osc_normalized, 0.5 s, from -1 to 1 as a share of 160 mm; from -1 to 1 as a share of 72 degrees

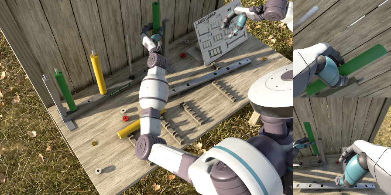R 637 -358 434, 19 42 -89, 91 -42 0, 50, tips 22 23 153, 33 94 155, 9 93 155. L 970 -156 336, 47 -88 0, -88 -47 2, 31, tips 22 -32 153, 34 -83 155, 9 -83 155. Base. Camera -29 574 1326, 51 -33 -80, -58 -82 -4

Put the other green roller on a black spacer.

[0.000, 0.000, 0.000, 0.000, 0.000, 0.000, 0.15, 0.000, 0.000, 0.000, 0.000, 0.000, 0.000, 0.000, 0.000, 0.000, -0.009, -0.012, -0.643, 0.000, 0.000, 0.000, 0.73, 0.000, 0.000, 0.000, 0.000, 0.000, 0.000, 0.000, 0.000, 0.000, 0.000, 0.000, 0.000]
